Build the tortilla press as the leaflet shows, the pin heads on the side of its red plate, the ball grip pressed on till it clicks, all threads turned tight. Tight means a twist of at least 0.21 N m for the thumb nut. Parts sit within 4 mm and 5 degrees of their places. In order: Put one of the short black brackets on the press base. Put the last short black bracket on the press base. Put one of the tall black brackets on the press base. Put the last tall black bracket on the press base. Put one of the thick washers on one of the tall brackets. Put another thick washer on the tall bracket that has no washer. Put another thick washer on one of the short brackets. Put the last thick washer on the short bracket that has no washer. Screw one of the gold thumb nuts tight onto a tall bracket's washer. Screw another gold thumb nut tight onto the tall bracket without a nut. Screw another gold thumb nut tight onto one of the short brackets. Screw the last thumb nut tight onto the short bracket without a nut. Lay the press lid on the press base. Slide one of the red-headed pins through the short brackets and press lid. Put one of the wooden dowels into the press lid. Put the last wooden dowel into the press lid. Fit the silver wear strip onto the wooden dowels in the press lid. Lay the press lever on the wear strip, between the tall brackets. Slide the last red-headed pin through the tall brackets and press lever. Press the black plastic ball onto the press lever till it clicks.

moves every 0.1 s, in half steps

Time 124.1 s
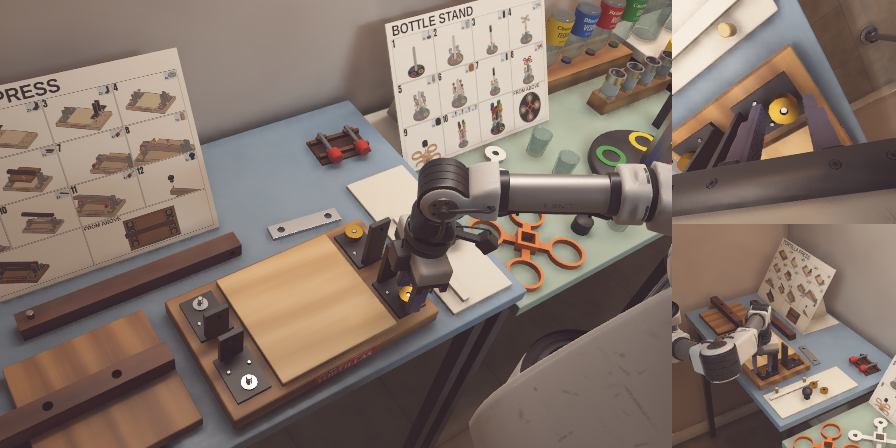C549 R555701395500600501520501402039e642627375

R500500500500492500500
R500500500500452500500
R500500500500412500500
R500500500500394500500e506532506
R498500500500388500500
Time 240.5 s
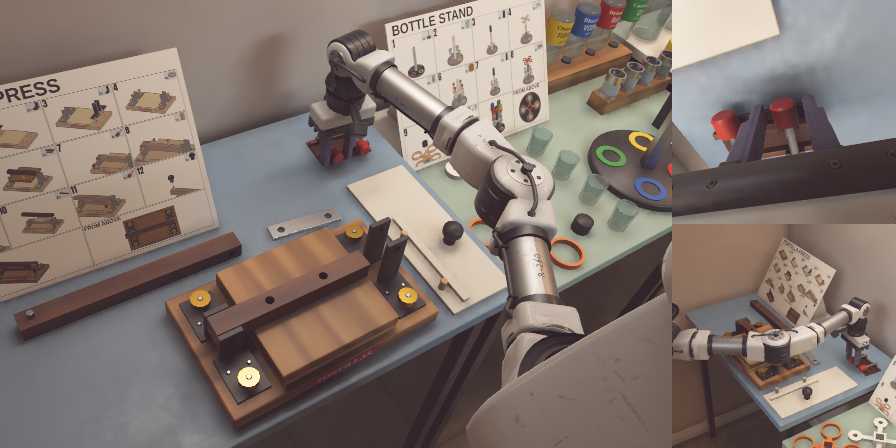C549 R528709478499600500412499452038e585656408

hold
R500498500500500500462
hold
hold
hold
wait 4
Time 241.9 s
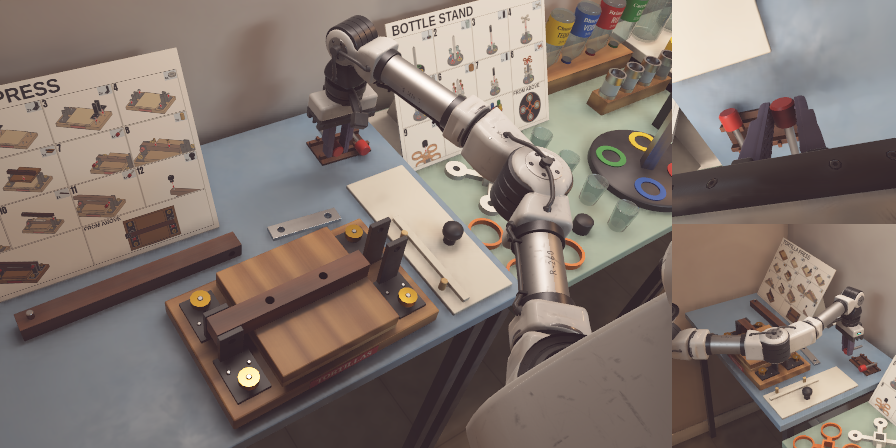C549 R526698470499600501412500452022e591650407

R476464380
R476474376498498500500
R476478374
R476480374498498500500
R474480374498496500500
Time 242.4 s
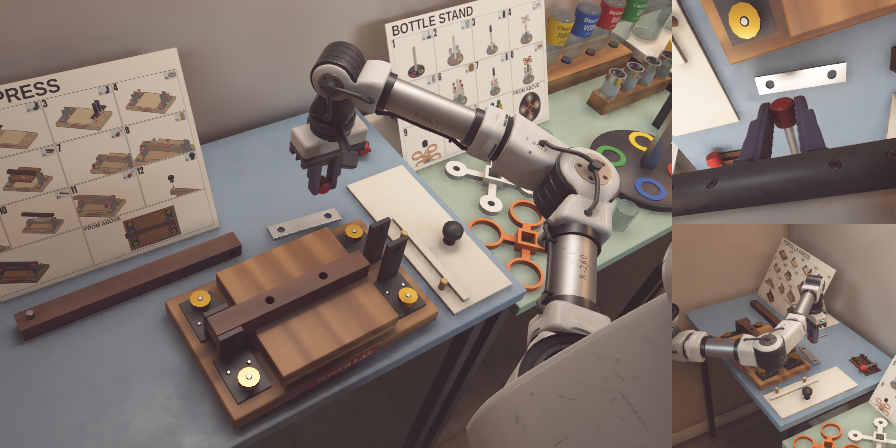C549 R520691440500600502413500450022e604647404

R474478374
R474480374498498500500
R474480374
R474480374498498500500
R474478374
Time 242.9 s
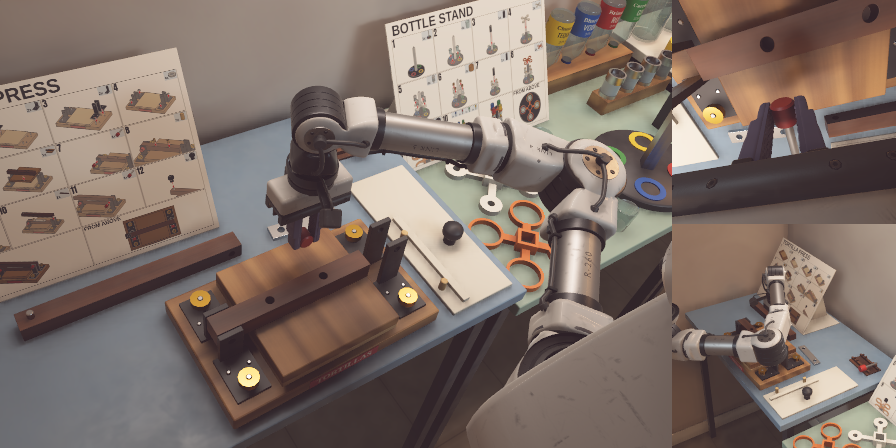C549 R513685402500600502414501448022e602642404

R474480374498496500500
R474480374
R474480374
R474488374498498502500
R474504376
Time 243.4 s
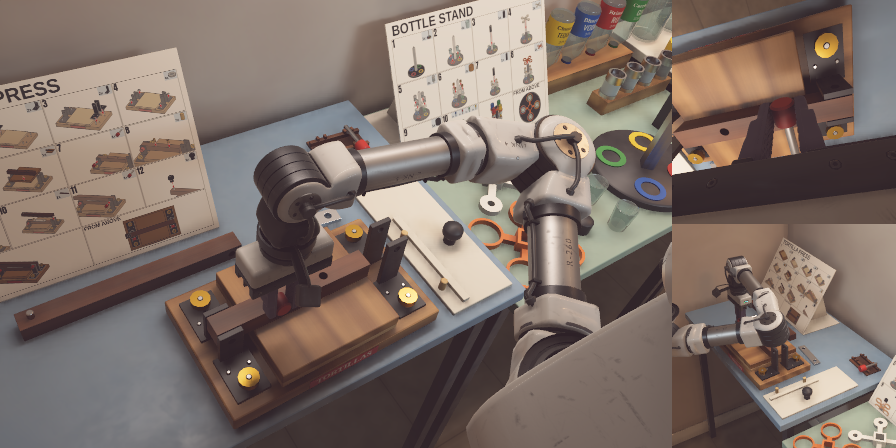C549 R506681368500600502416501446022e588635405

R477524394498498500500
R485542424
R491546454498498500500
R494540478
R498532490
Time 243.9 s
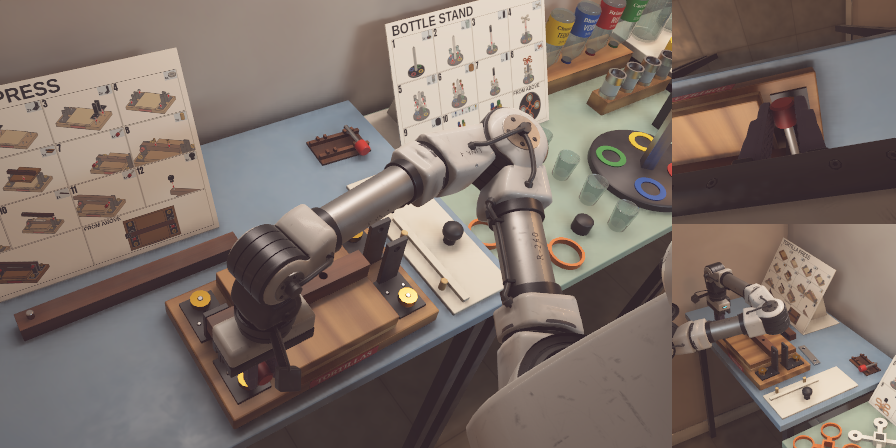C549 R502691350500600501417500445022e574635406

R500528494
R500524496
R498518498
R498510500
R500504500
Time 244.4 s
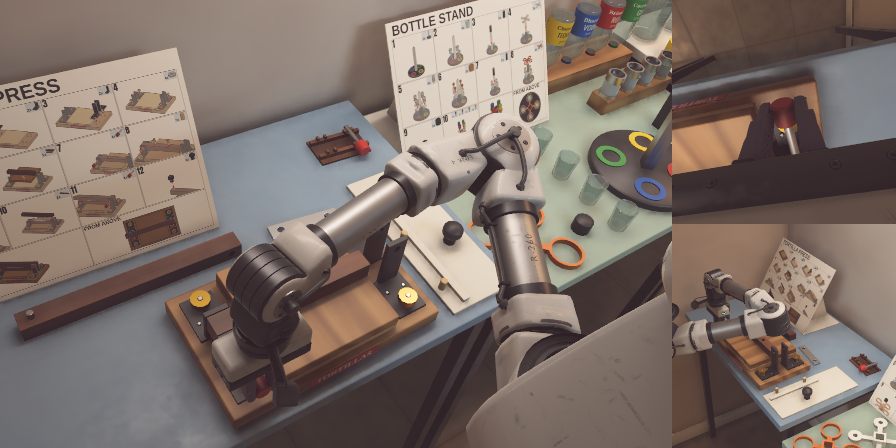C549 R502696349500600501417500445022e573638406

hold
hold
hold
R496500506
R494498512
R494498512
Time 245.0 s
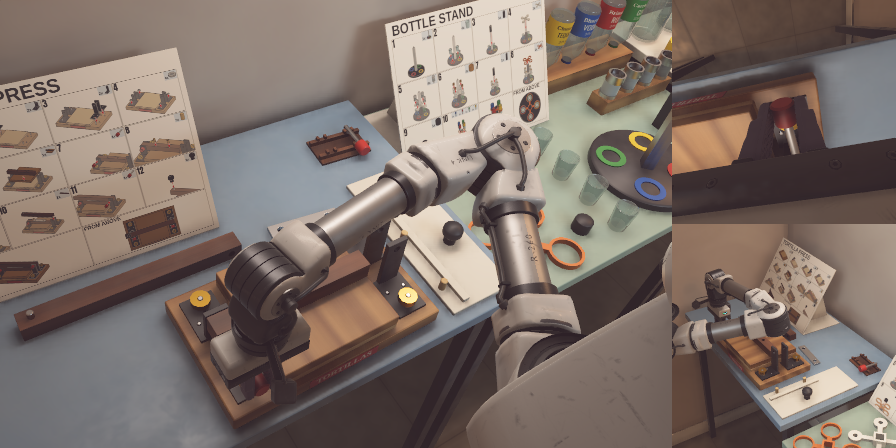C549 R501696350500600501417500445022e573638406

R494500510
R492500510
R492500512
R492500512
R492500512
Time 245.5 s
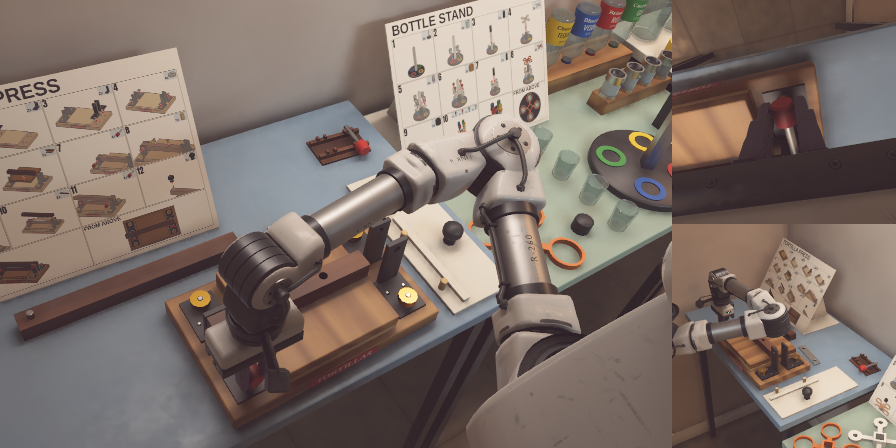C549 R499696354500600501417500445022e573638406

hold
hold
hold
R494500510
R486500522
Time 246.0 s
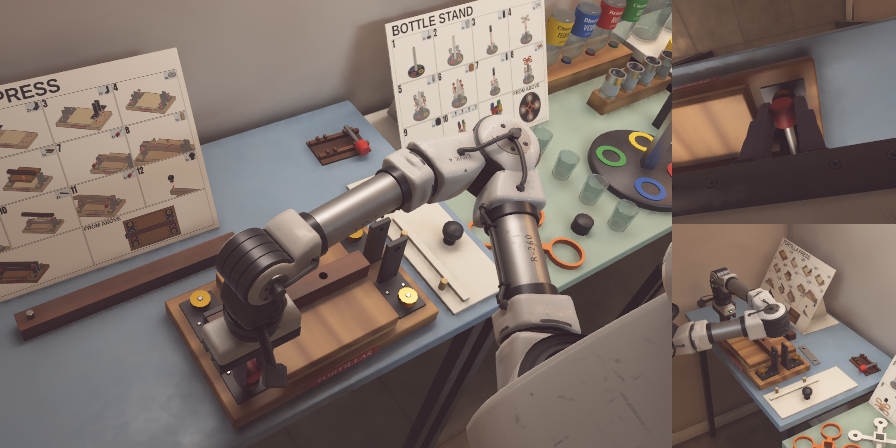C549 R498696355500600501417500445022e573639406

R484500526
R486500522
R488500518
R490500514
R492500512
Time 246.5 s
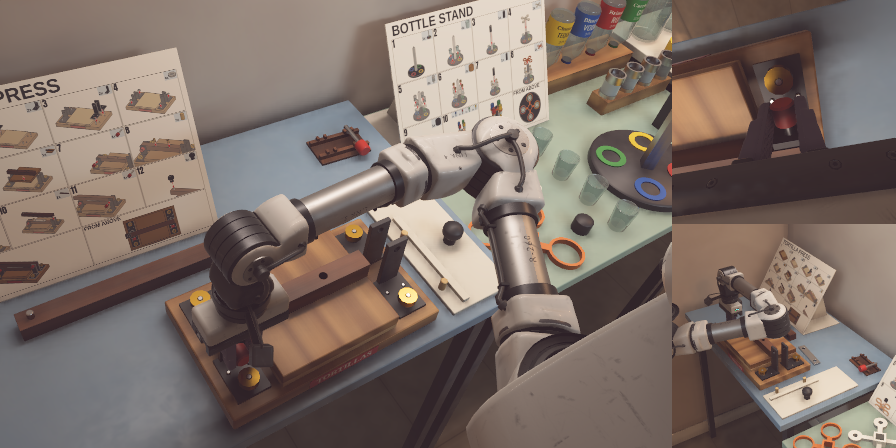C549 R494696361500600500416500445022e573639406

R492500514
R492500514
R492500510
R496500506
hold
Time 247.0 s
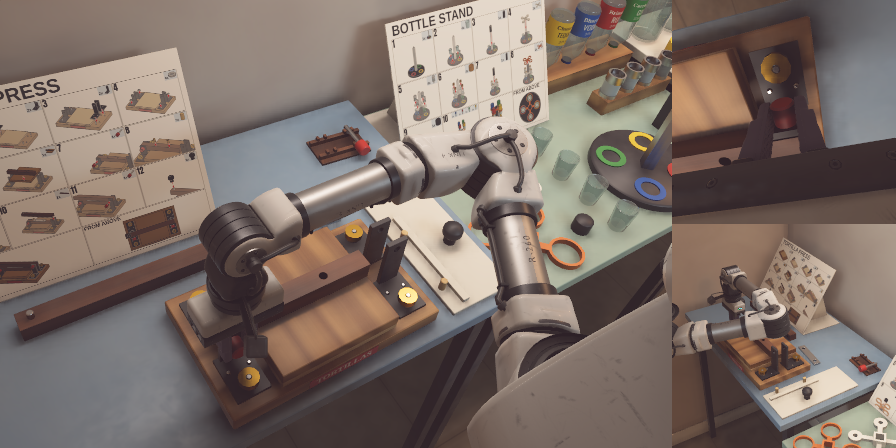C549 R493696363500600500417500445022e573640406

hold
R496500504500500500512
hold
hold
hold
R502488500
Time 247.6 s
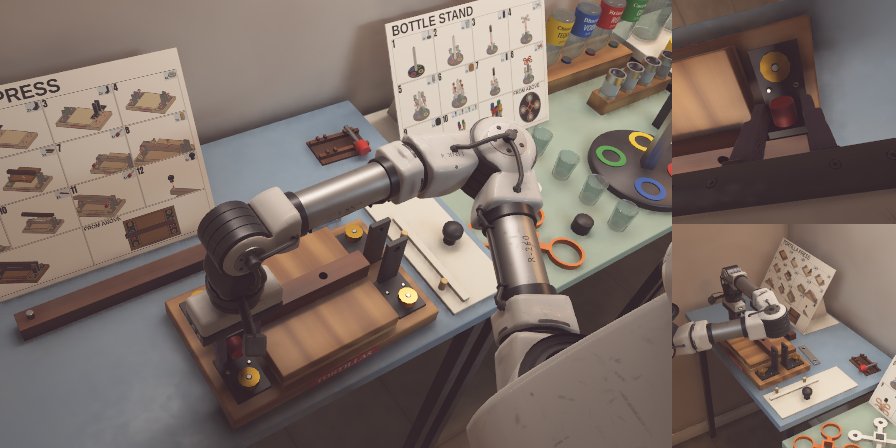C549 R493696364500600500417500445034e572640406

R504464498
R528456508
R564470533500502500500
R591490551
R601506555500502500500
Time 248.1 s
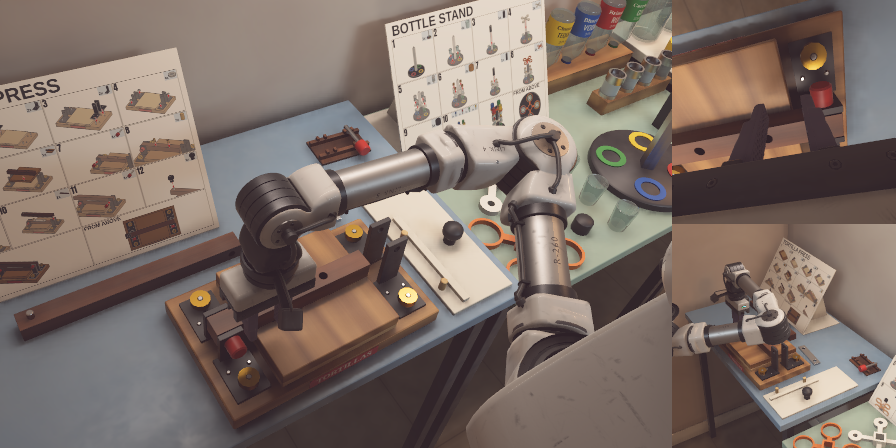C549 R505689370500600501416500446034e588638406

R601512555500502500500
R601514557500502500500
R601514557
R599514557500502498500
R599514557500504498500
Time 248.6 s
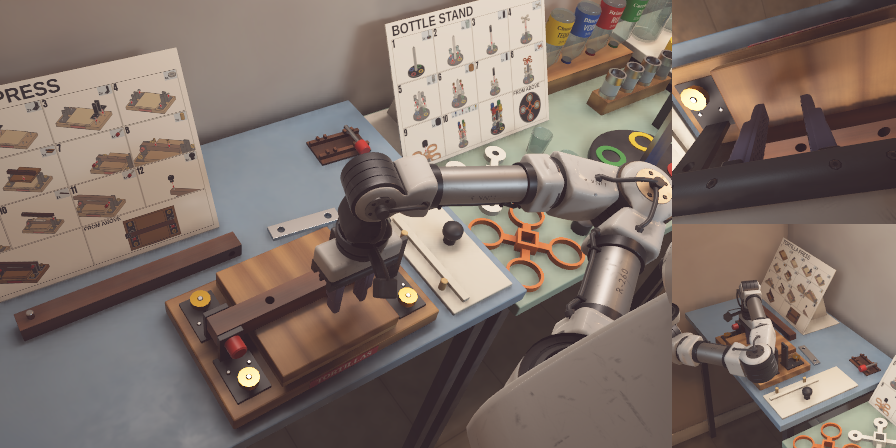C549 R533693386500600501415500447034e623646395

R601514557
R601514555
R601514557502502500500
R597518555e571492423
R593524553500502498500e557486431
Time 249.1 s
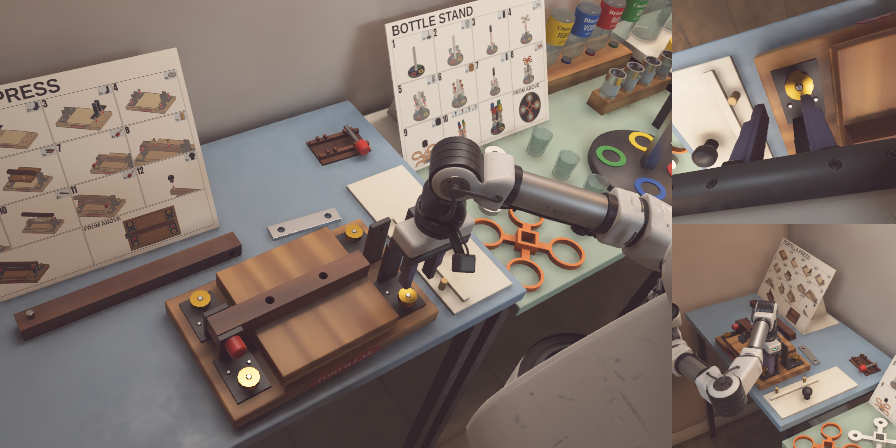C549 R561697401499600501414500449034e647651375

R575526543500502498500
R548530527
R524524512
R508510504
hold
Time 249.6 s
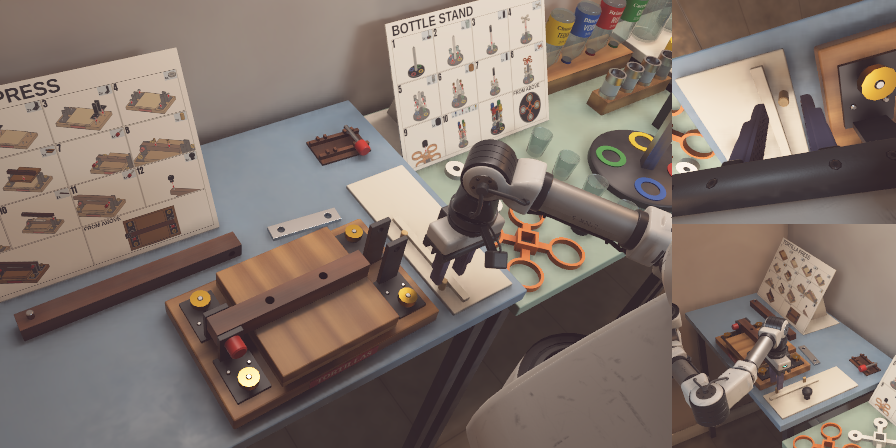C549 R573703408500600501414500450034e653653367

hold
R500512502500502500491
R500524502
R500524500500500500500
R500518500
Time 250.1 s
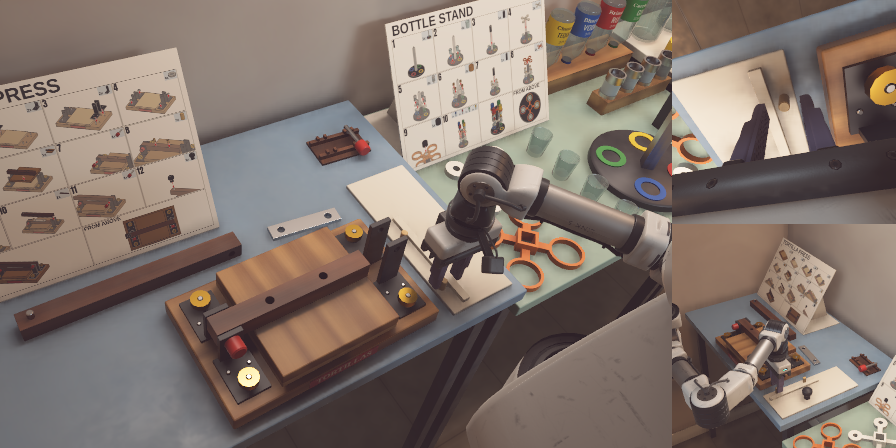C549 R573707408500600501413501450026e653655367

R500510500
hold
hold
hold
hold
R500500500500500500481
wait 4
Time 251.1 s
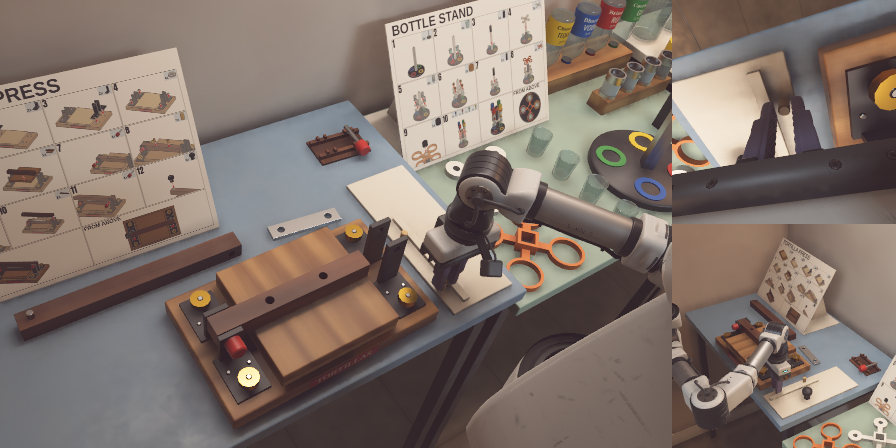C549 R573708408500600501413501450017e653655367

hold
hold
hold
R496486496
R490460490
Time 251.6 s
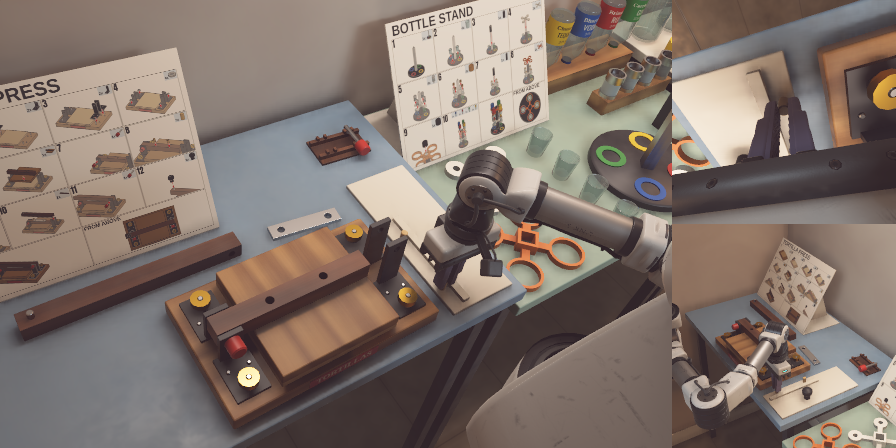C549 R573708408500600501413501450010e653655367

R472440474
R449428449
R427428435
R415434433
R403444445
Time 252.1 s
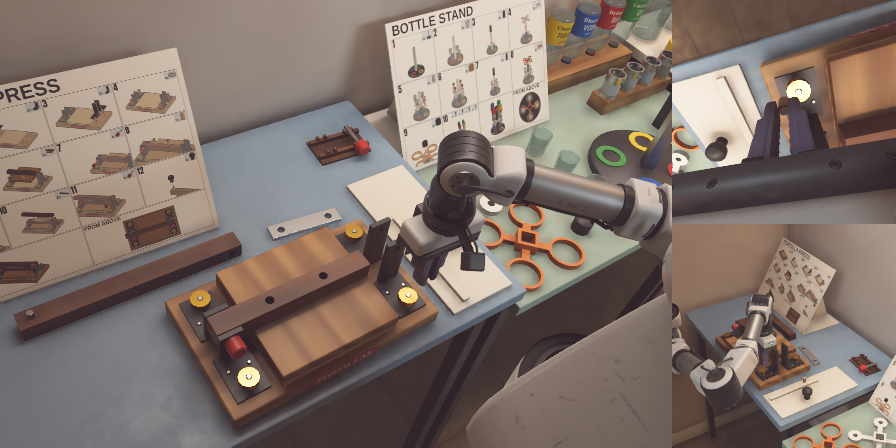C549 R557689394501600501413501450011e645643377

R388456467
R380474492
R378492514
R398506521
R430516517e434492531
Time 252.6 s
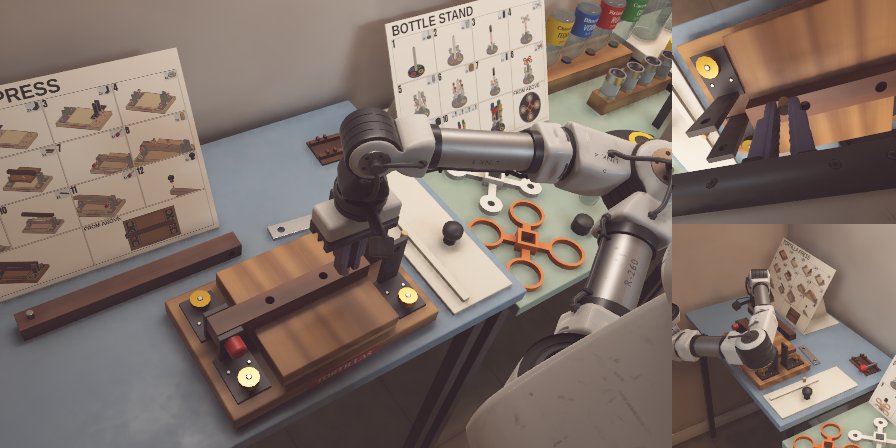C549 R529682392501600500413501450011e617633396

R462516512
R484510506
R496504502
hold
hold
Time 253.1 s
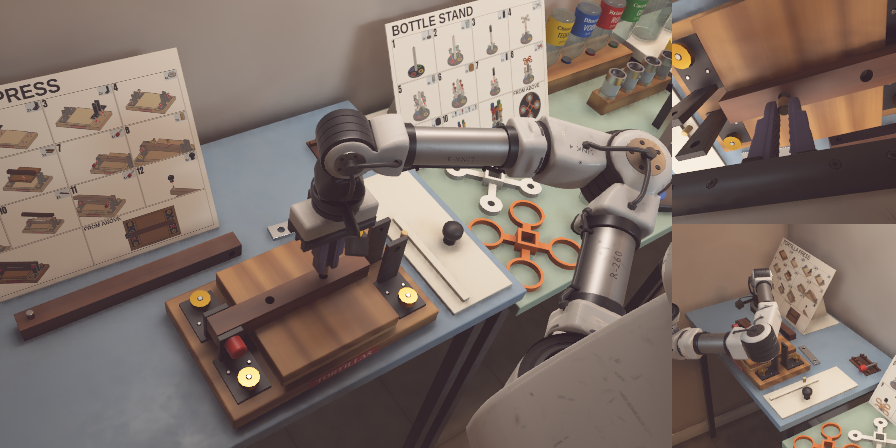C549 R522685394500600501413500450011e612633398

R500506500
R500510500
R500510500
R500510500
R500512500
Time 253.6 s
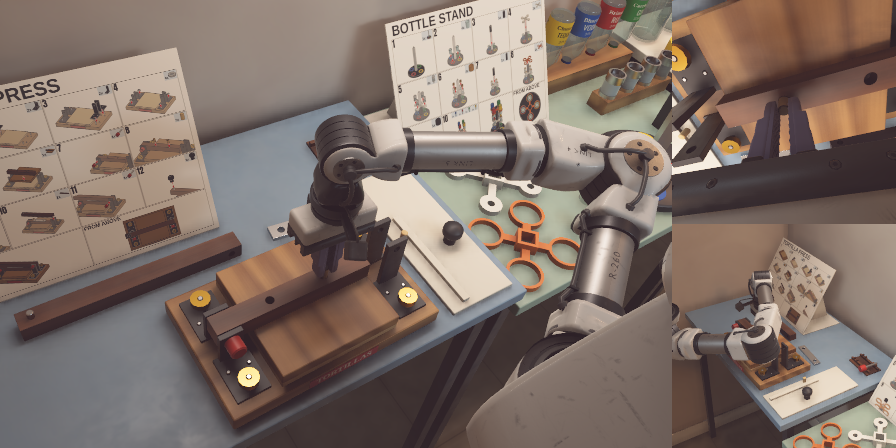C549 R522687394500600501413500450011e612634398

R500516500
R500516500
R500514500
R500508500
hold
hold
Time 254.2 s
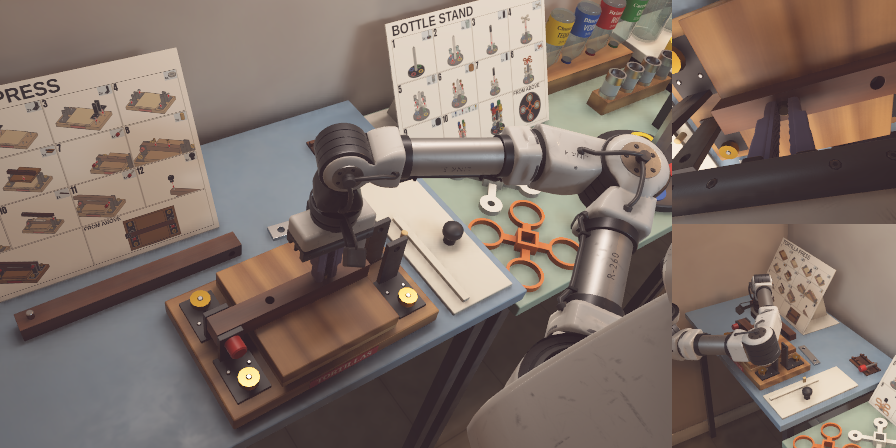C549 R522690394500600501413500450011e612636399

R500504500500500500515
hold
hold
hold
hold
hold
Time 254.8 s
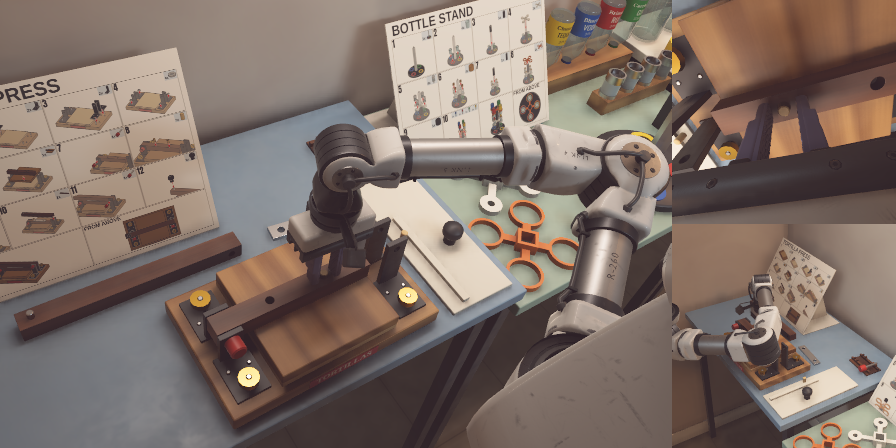C549 R522690394500600501413500450026e612636399

R500488502
R504464504
R520444520
R545438549
R567450573
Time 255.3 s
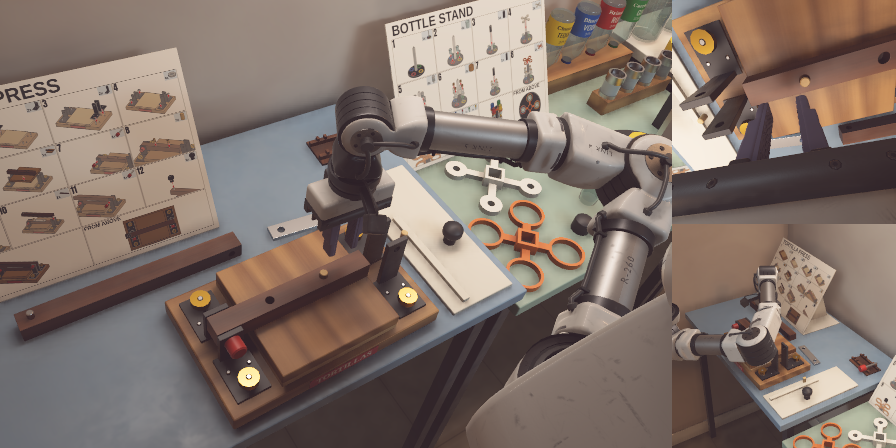C549 R528679401499600501413500450026e617632396

R579474583
R583494587
R583506589
R577526583
R571552575
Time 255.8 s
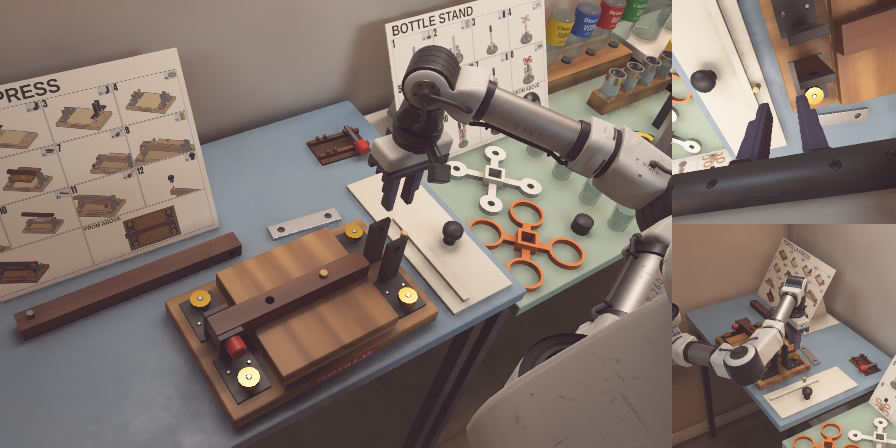C549 R550680424499600500413499450026e631638388

R555578559
R536596538
R520592522
R508570510
R502540502
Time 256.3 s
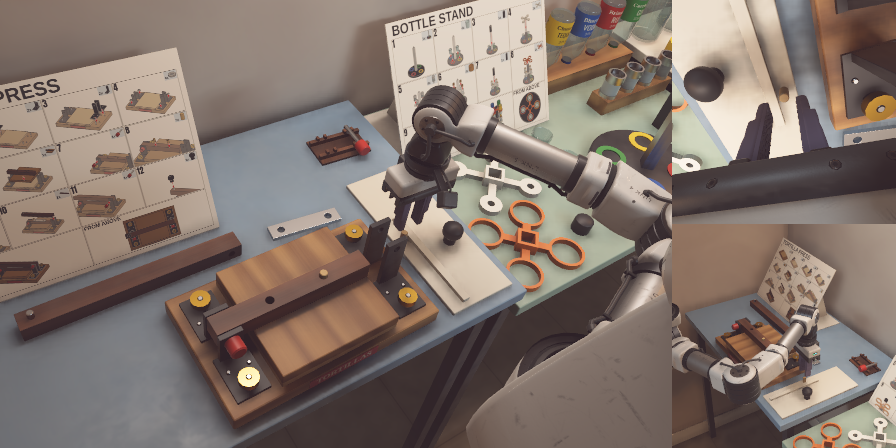C549 R558702432500600500413500450026e636650387

R500516500
hold
hold
R500512500
R500522498
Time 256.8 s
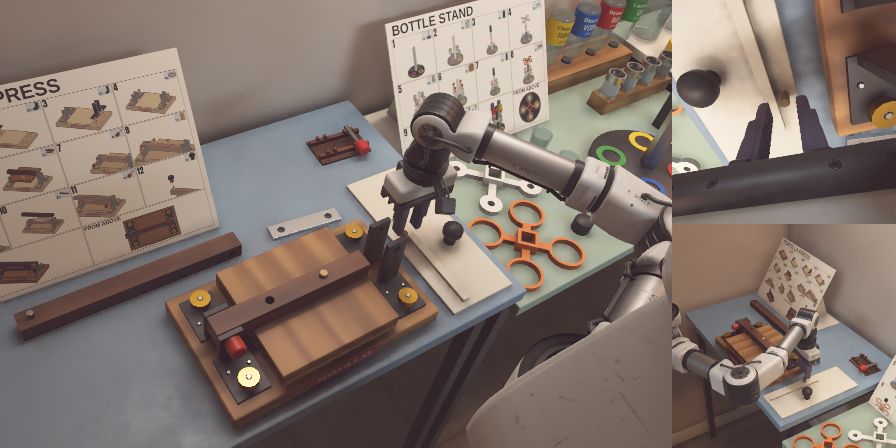C549 R558704432500600501413500450026e636651387

R498524498
R500518500
R500510500
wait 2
R500500500500500500481
hold
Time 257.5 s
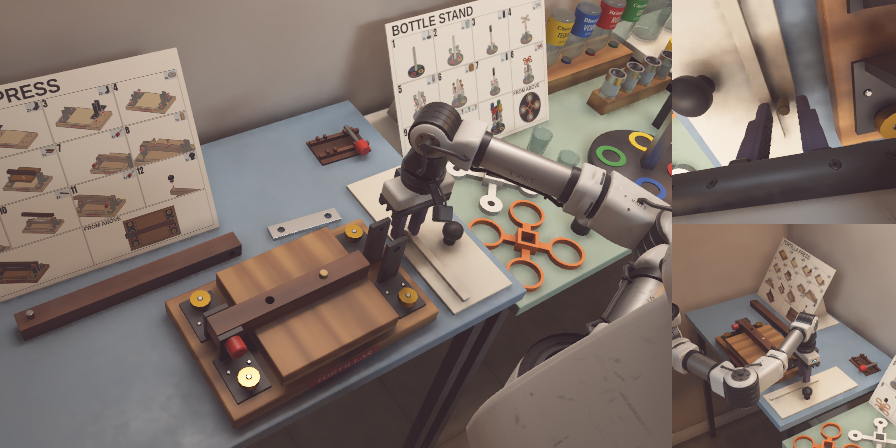C549 R558707432500600501413500450026e636653386

hold
hold
hold
hold
R498496500
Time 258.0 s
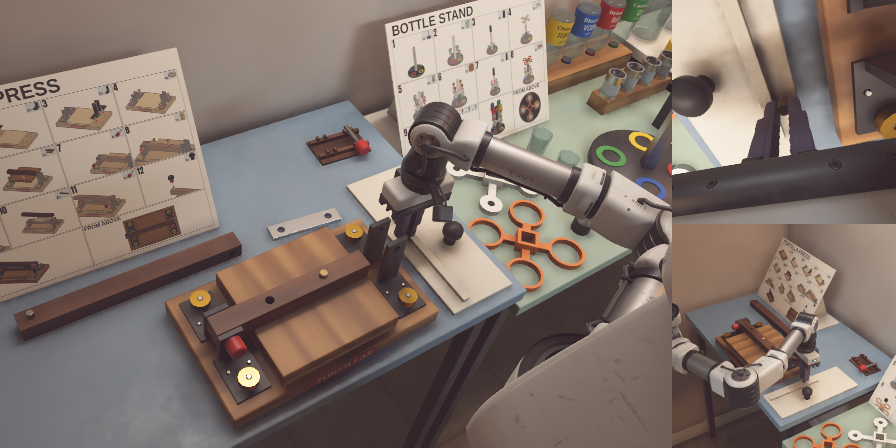C549 R558707432500600501413500450011e636653386

R494476498
R482454494
R452444481
R420440469
R404444463
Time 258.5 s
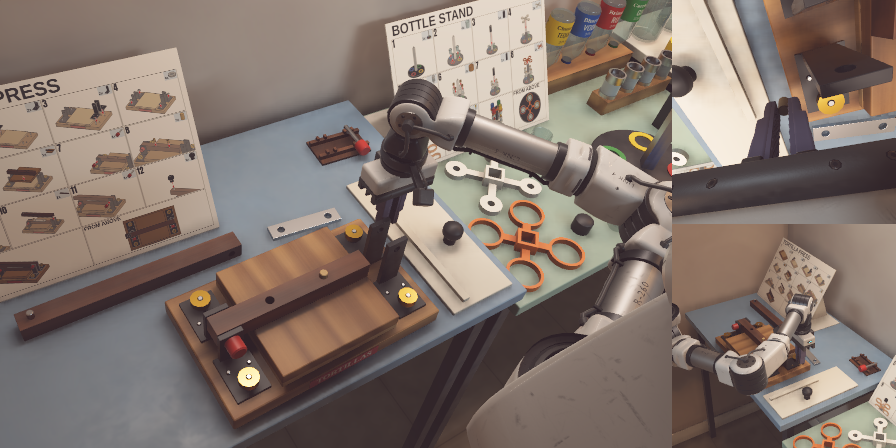C549 R545694427500600501413500450011e630647391

R403450459
R405456451
R407460441
R413466431
R419474419
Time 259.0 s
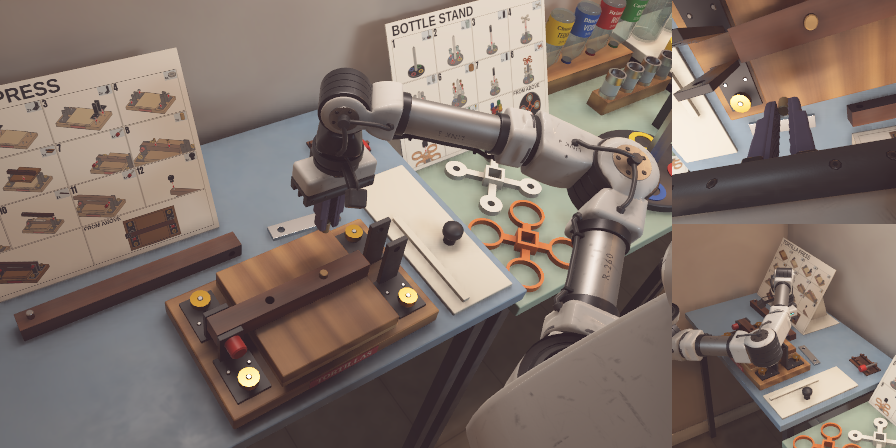C549 R520683411500600501413500450011e611638400

R429484409
R439492401
R447500399
R455506405
R467512430
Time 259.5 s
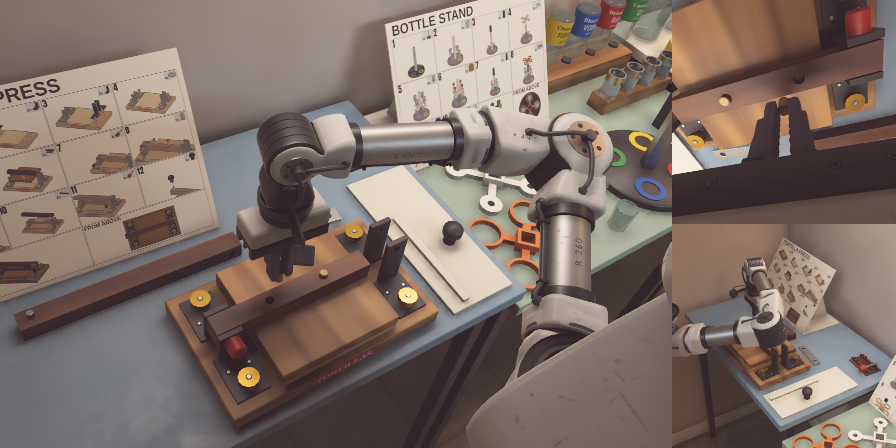C549 R505682387500600501413500450011e594633404

R481516458
R492512482
hold
R500500500
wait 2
R500506500
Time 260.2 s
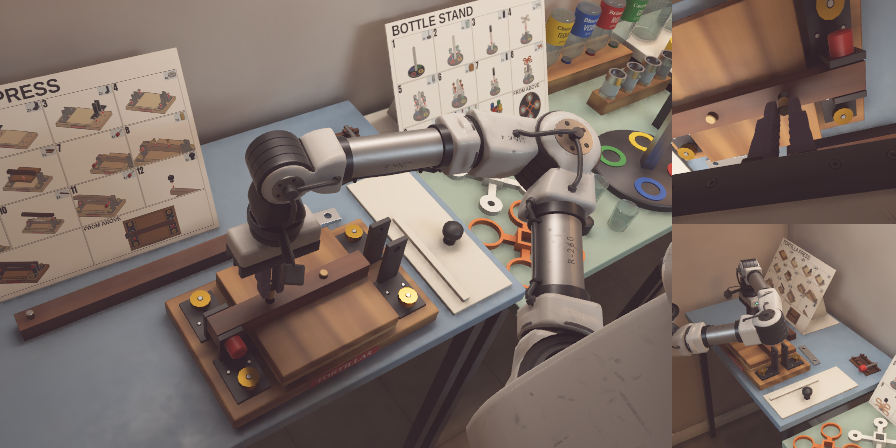C549 R503685381499600501413500450011e590633404

R500512500
R500512500
R500510500
R500512500
R500516500
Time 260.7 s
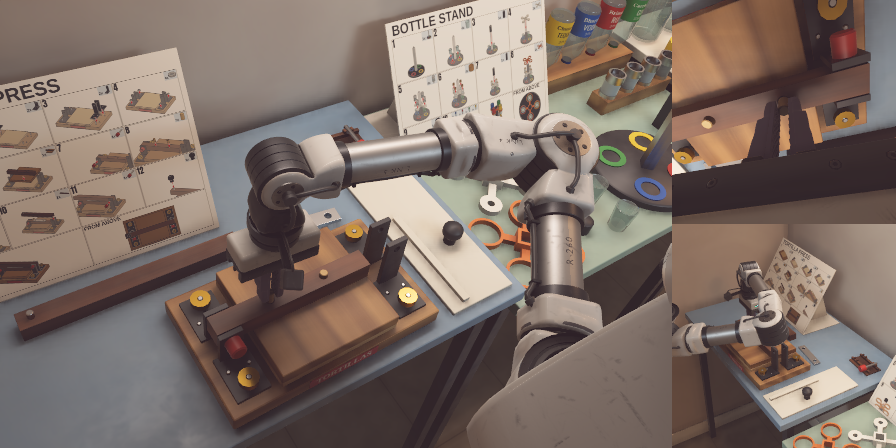C549 R503687381499600501413500450011e590635405

R500518500
R500514500
hold
hold
R500502500500500500531
hold
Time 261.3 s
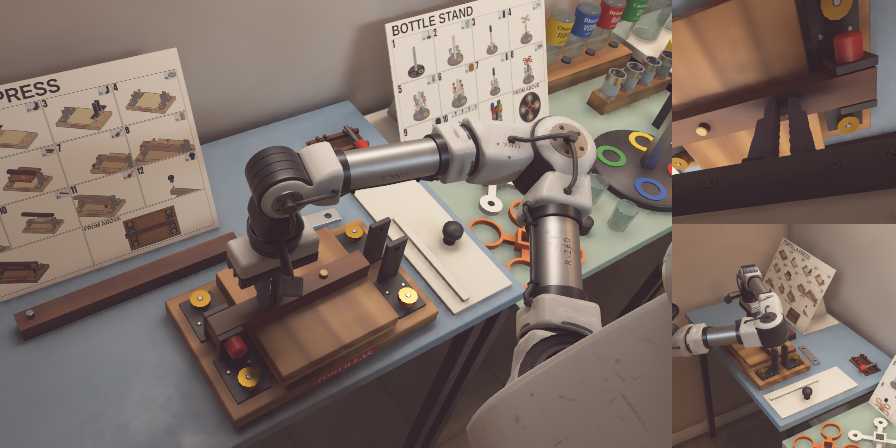C549 R503690381499600501413500450011e590636405

hold
hold
hold
hold
R500498502
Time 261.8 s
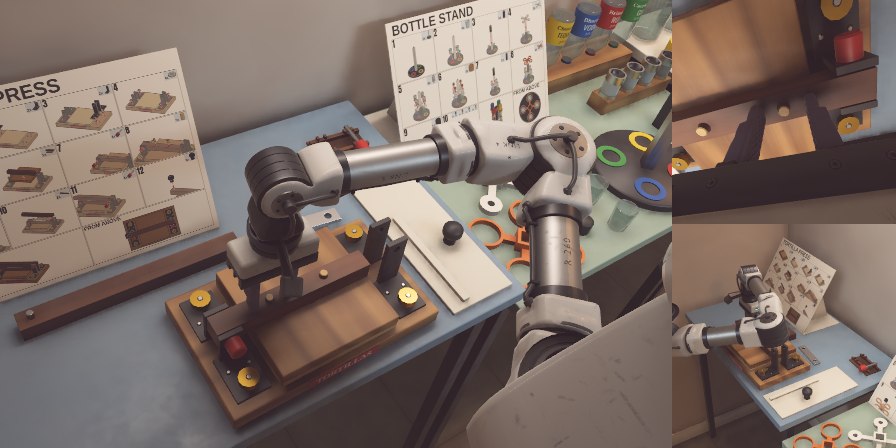C549 R503690381499600501413500450042e590636405

R502482508500504500500
R504468520500514500500
R509478548500536500500
R517496576500558500500
R521510588500568500500
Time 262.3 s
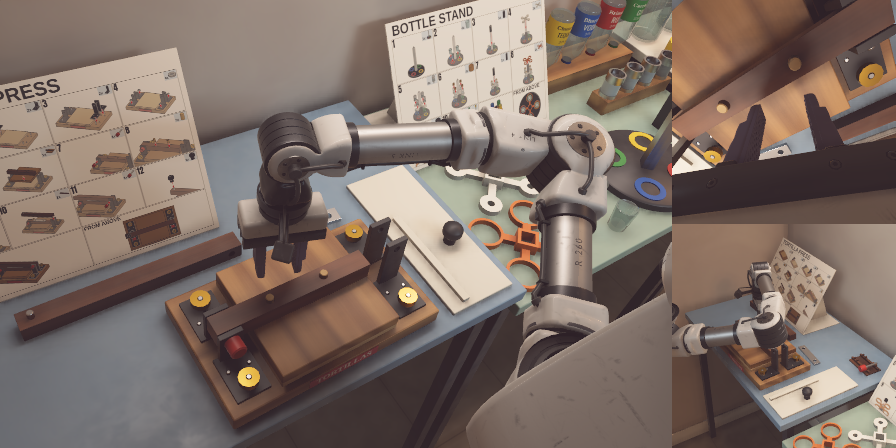C549 R505686391499600501403500474042e595633404

R519514588500570500500
R519516588500570500500
R519518590502570500500
R519520590502570500500
R519522588500568500500
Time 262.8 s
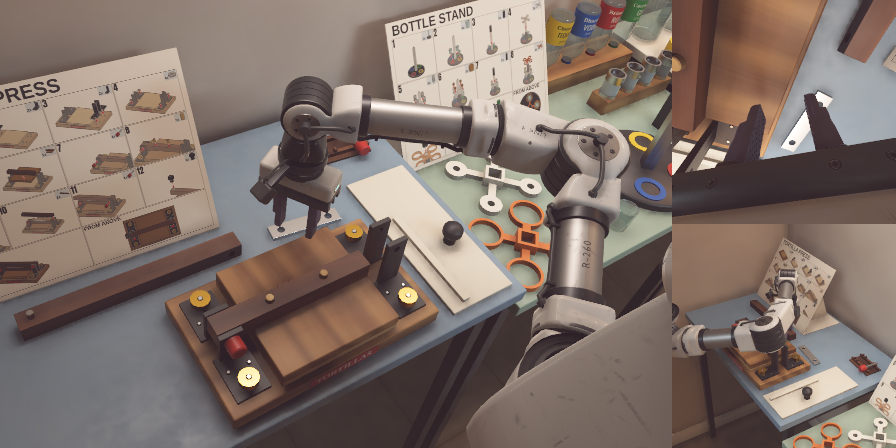C549 R511691418499600500411499546042e600634402

R517528584500568500500
R517536580502568500500
R515550568502566500500
R511558552502560500500
R506554530502538500500
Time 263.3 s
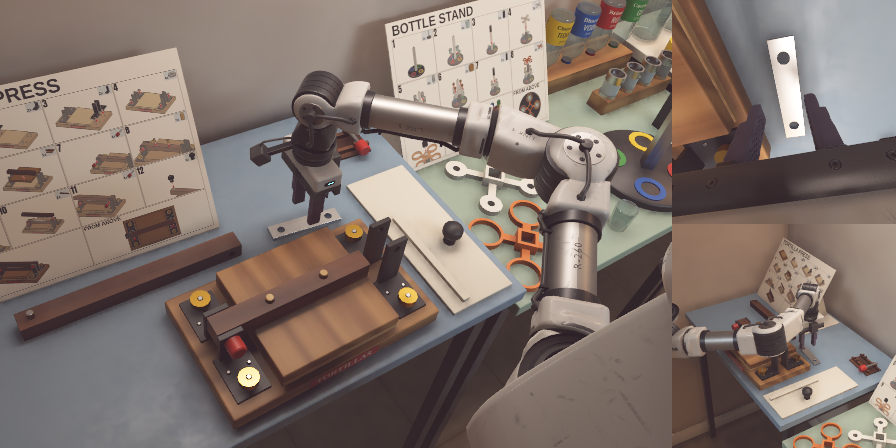C549 R514703437500600500453499588042e599638404

R502542514502514500500
R500522504500504500500
R500508500
R500500500
hold
R500500500
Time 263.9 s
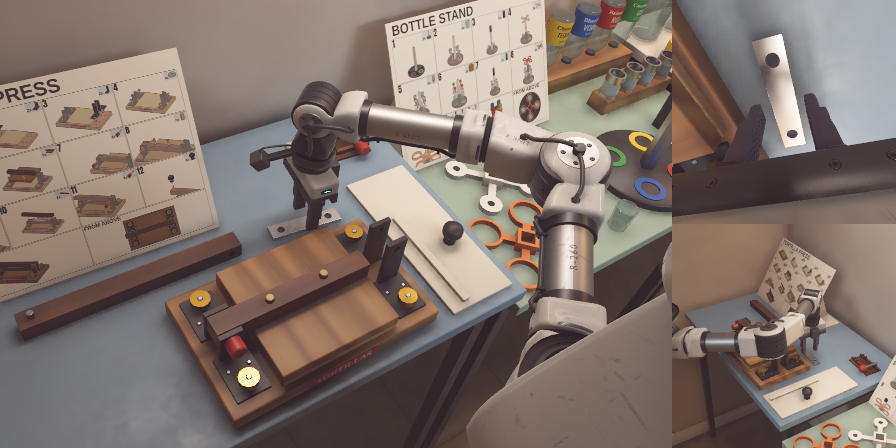C549 R514708438499600500456499590042e599641404

R500512500
R500522500500498500500
R500524498
R500518498
R500510500
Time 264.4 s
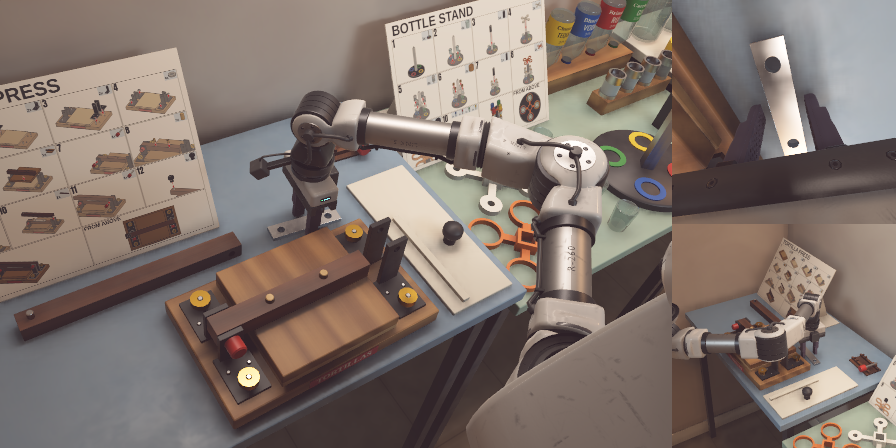C549 R515712438500600500455499589042e599643405

hold
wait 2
R500500500500500500460
R500500500500500500460
R500500500500500500460
hold
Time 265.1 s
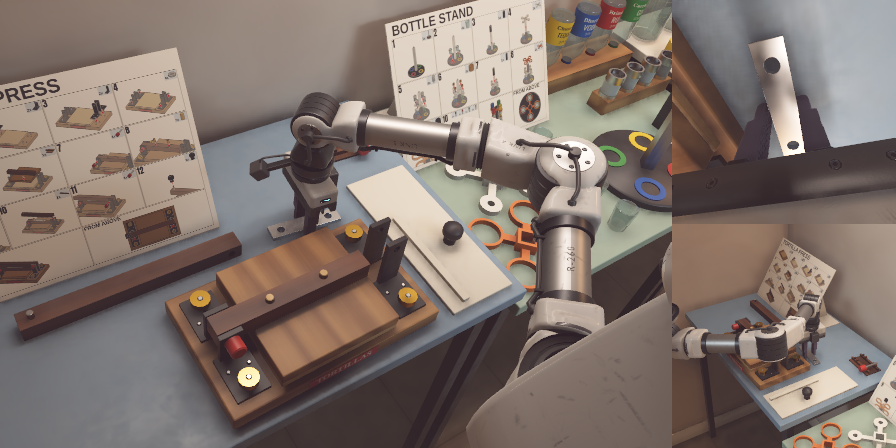C549 R514713438500600500455499589027e599644405

R500500500500500500472
hold
R500486500
R500460498
R500434480
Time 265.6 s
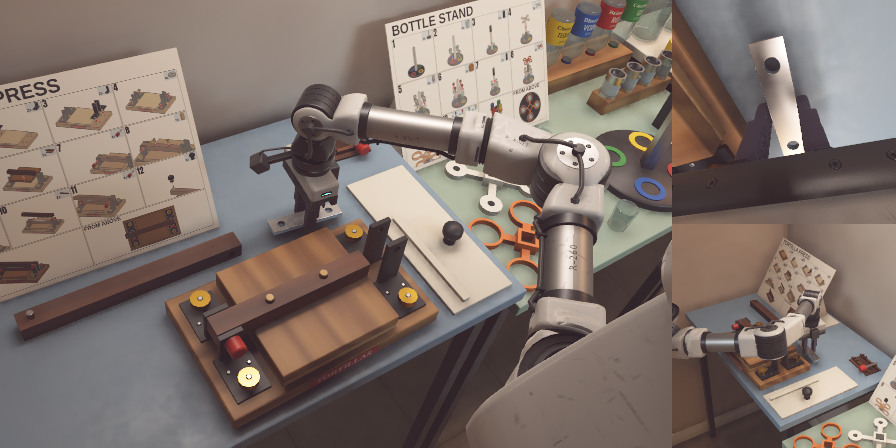C549 R514709438499600501455499589027e599642404

R499416452500496500500
R497418424500494500500
R495436402500492500500
R493454390498492500500
R491464382498492498500
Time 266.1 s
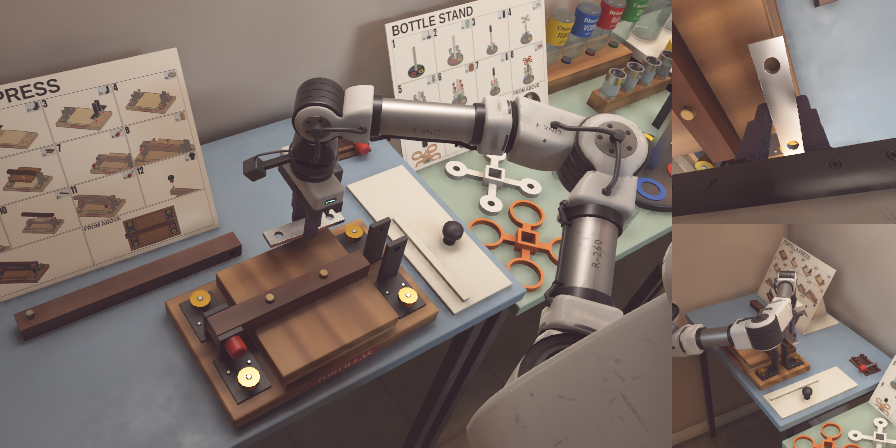C549 R513689413499600501450499586027e603630400

R493470382498494498500
R493474386498494500500
R495484404498494500500e494510506
R495500432e490530514
R496508462498498500500
